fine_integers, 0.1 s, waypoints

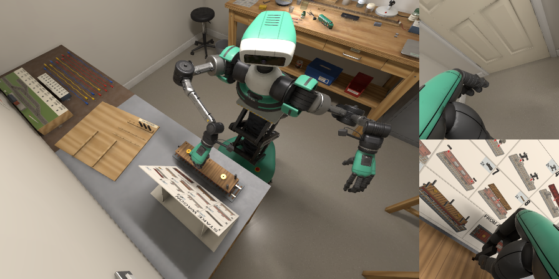R 566 10 962, 3 -9 -100, 100 -3 4, 0, tips 15 37 124, 16 56 126, 7 45 63, -11 43 56, -22 41 51. L 240 539 1029, 0 0 -100, -90 -43 1, 96, tips 15 12 123, 21 -106 124, 4 -106 125, -13 -107 122, -28 -104 102. Base. Camera 825 348 1826, -39 -39 -84, -65 76 -5
56550,1049,96177,21869,21282,-627,0,1489,3733,12405,1606,5616,12563,657,4497,6294,-1055,4278,5571,-2203,4145,5065,23976,53915,102905,26534,-16732,-30,9600,1506,1202,12308,2109,-10567,12423,400,-10621,12530,-1254,-10690,12154,-2814,-10437,10222,0,0,0

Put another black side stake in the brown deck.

56629,1195,95550,21749,21002,-967,0,1689,4827,11998,1800,4440,12151,654,4499,6286,-1078,4302,5547,-2155,4145,5056,23972,53908,102902,26427,-16831,-40,9600,1505,1202,12308,2109,-10567,12423,400,-10621,12530,-1254,-10690,12154,-2814,-10437,10222,2,21,3
